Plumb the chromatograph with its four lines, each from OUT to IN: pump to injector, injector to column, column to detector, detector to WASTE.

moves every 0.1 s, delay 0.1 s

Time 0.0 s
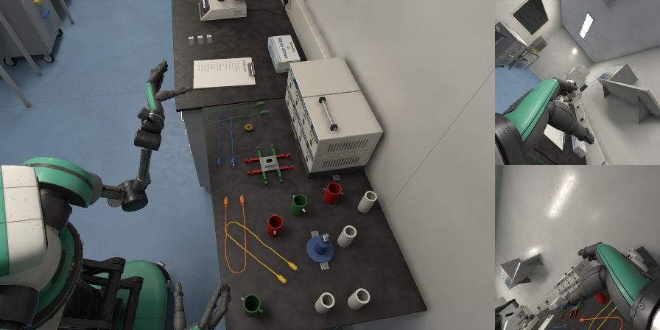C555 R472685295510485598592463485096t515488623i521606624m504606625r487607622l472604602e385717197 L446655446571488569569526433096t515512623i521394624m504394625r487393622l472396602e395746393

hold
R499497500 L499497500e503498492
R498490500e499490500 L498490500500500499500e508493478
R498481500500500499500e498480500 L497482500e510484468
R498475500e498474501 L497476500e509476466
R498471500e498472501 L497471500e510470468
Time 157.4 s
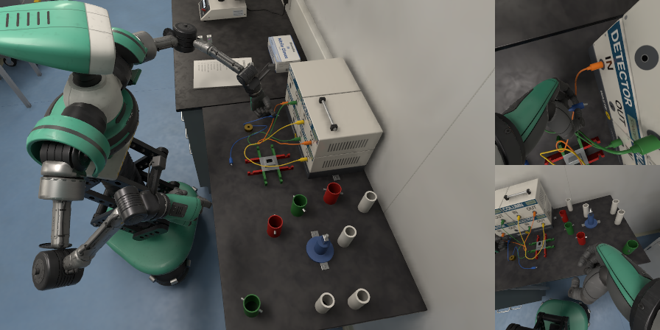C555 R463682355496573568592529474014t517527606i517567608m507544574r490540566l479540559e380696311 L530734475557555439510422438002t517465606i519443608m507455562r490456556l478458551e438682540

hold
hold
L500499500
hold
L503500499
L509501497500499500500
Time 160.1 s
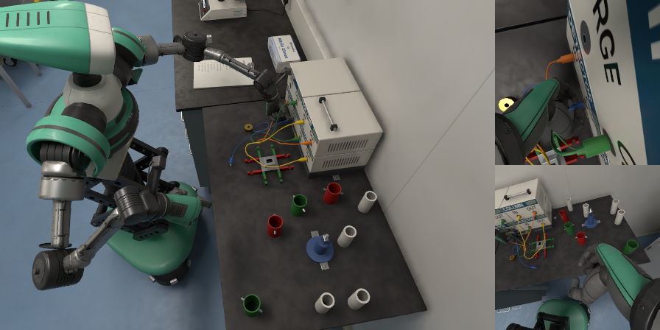C555 R463682355496573568592529474014t517527606i517567608m507544574r490540566l479540559e380696311 L545735470559555441513422439000t517464606i518442608m507455562r490456556l478458551e448684527

hold
Li507527477
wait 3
L503496501
L505496501
L507496502
L508497502
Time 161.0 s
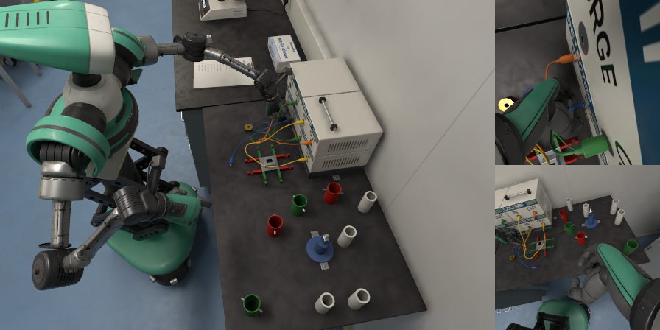C555 R462682355496573568592529474014t517527606i517567608m507544574r490540566l479540559e380696311 L545735470558556441513422439000t517463606i518442608m507455562r490456556l478458551e449684527

L509496502
L510496502
L510497501
L510497502
L512497502
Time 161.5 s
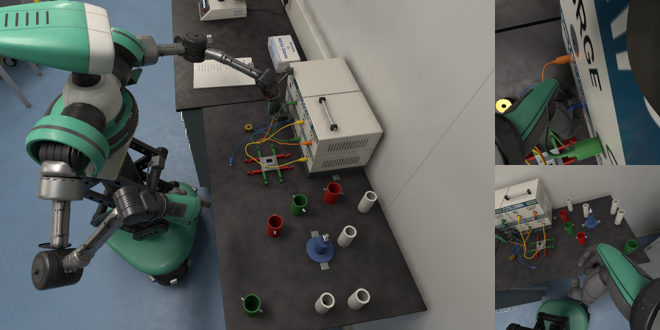C555 R462682355496573568592529474014t517527606i517567608m507544574r490540566l479540559e380696311 L547735471558556441513422439000t516463605i518441608m507455562r490456556l478458551e450684525

L514497503
L502502500500500500500
hold
hold
hold
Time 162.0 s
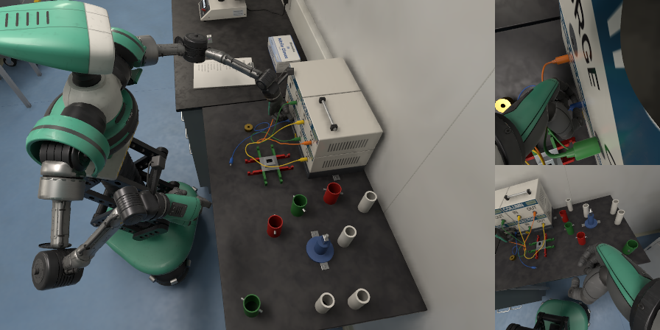C555 R462682355496573568592529474014t517527606i517567608m507544574r490540566l479540559e380696312 L547735471559556441513422439000t515463604i518441608m507455562r490456556l478458551e450684525

hold
hold
L501502500
L499502500
hold
L500502500500500500500
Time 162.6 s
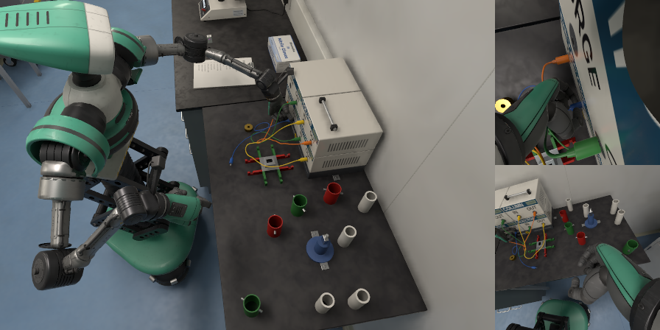C555 R462682355496573568592529474014t517527606i517567608m507544574r490540566l479540559e380696312 L547735471559556441513422439000t516463605i518441608m507455562r490456556l478458551e449684526

hold
hold
L499502500
L498502500
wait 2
L500501500t504480487i505523486
L502501500t501493496i502509496
Lt500501500i500499500
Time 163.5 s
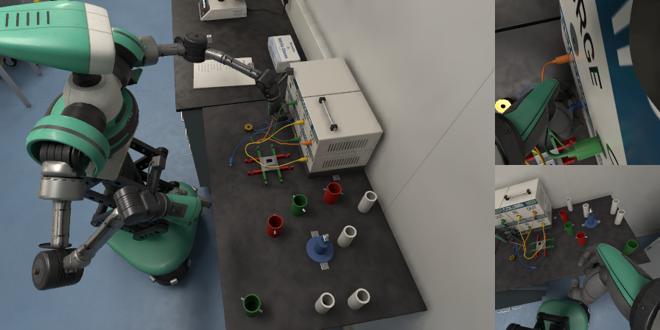C555 R462682355496573568592529474014t517527606i517567608m507544574r490540566l479540559e380696311 L547735471558556441513422439000t516463605i518441608m507455562r490456556l478458551e449684526

L502501500
Lt500502500i499498500
Lt501502500i500498500
Lt501505502i500496500m500501502r500501501l500501501
Lt502506502m500501506r500500503
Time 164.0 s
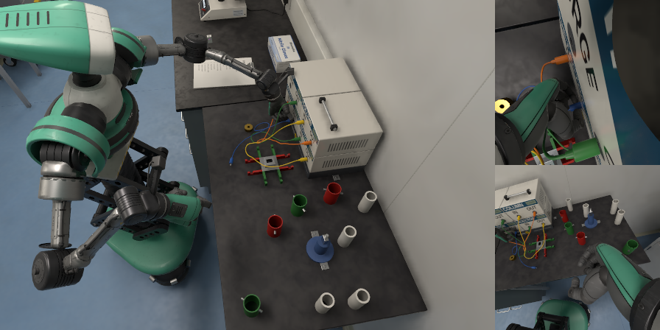C555 R463682355496573568592529474014t517527606i517567608m507544574r490540566l479540559e380696311 L547735471559556441513422439005t516466605i518438608m507455562r490456556l478458551e450684525

Lr500502506l501502505
L496498502t501504500i499497500m500500506r500501503l501501504
L492496505m500500505r500502506
L485492511m500501505r500502503l500500502
L479489516r500502503
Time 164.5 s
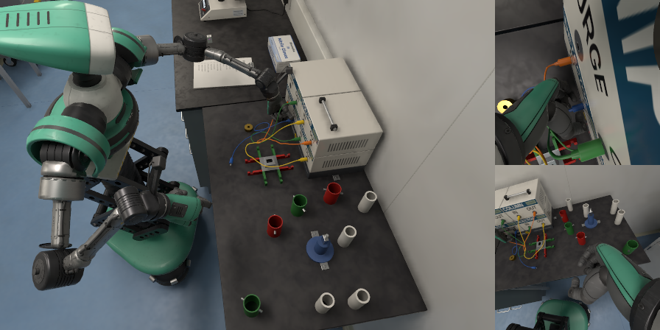C555 R463682355496573568592529474014t517527606i517567608m507544574r490540566l479540559e380696311 L545734472559556441513422439014t517473606i517433608m507456571r490459563l478460555e449684527

L473487521r500500502l500500502
L469486521r500500502
L466486514m500500501l500500502e476488527
L466488506
L473490500
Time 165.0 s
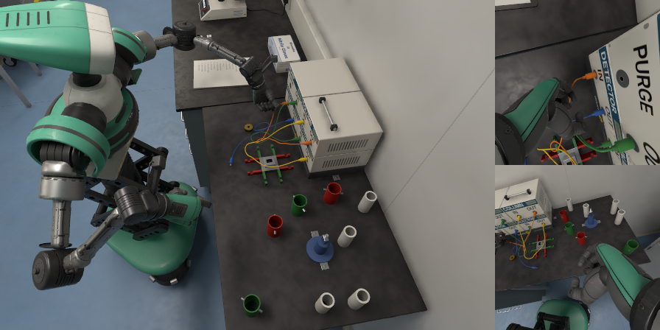C555 R463682355496573568592529474014t517527606i517567608m507544574r490540566l479540559e380696312 L530728481559555441513422439014t517473606i517433608m507457574r490460566l478460558e438680541

L481493498l501500501
L490497498
L497499499
hold
hold
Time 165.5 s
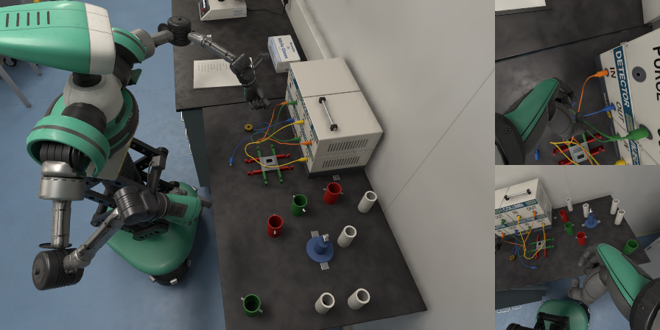C555 R463682355496573568592529474014t517527606i517567608m507544574r490540566l479540559e380696311 L523725481559555441513422439014t517473606i517433608m507457574r490460566l479460559e433678545

hold
L499497499501502500500
L499494499502505500500
L498489498504508500500
L497485497506511500500
L496481494507514499500
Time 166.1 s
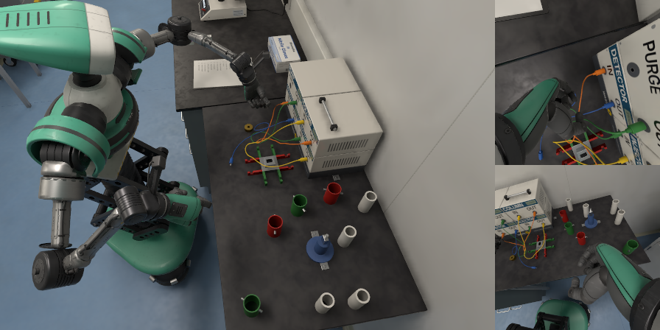C555 R463682355496573568592529474014t517527606i517567608m507544574r490540566l479540559e380696311 L523723480555557439509424436014t517473606i517433608m507457574r490460566l479460559e433677545

L495479493508517499500
L494480492509518499500
L492482490509518498500
L489487487508517497500
L487491485508517497500
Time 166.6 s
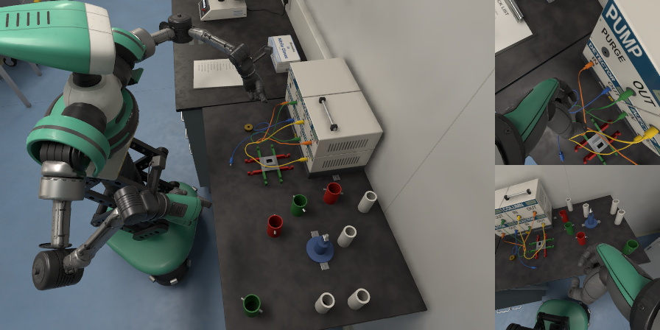C555 R463682355496573568592529474014t517527606i517567608m507544574r490540566l479540559e380696311 L519713476538566435487434426014t517473606i517433608m507457574r490460566l479460559e435674544

L485494483508517496500
L484495481508517496500e502496499
L484495481508517496500e502495499
L484496481507518496500
L484497481507518495500
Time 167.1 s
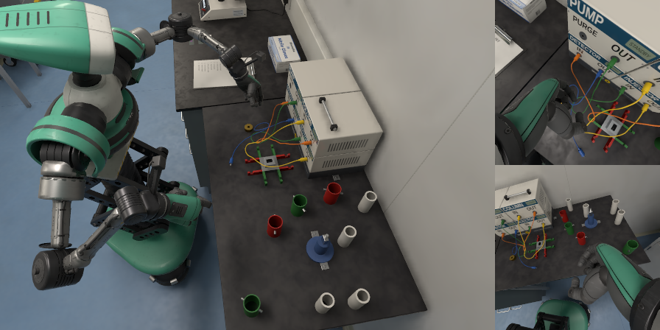C555 R463682355496573568592529474014t517527606i517567608m507544574r490540566l479540559e380696312 L510710466521574436457448426014t517473606i517433608m507457574r490460566l479460559e436672544

L483498481507517495500
L483499481506517494500
L483500481505517493500
L483502481505518493500
L483502481505518493500
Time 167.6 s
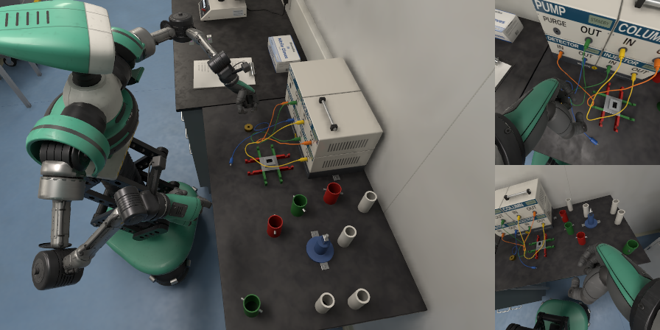C555 R463682355496573568592529474014t517527606i517567608m507544574r490540566l479540559e380696312 L501710456510579440430462439014t517473606i517433608m507457574r490460566l479460559e436673543

L483502481504517492500
L484503481504517492500
L484507482504517492500
L485511483503517492500e499502500
L487519485502517492500e496504503
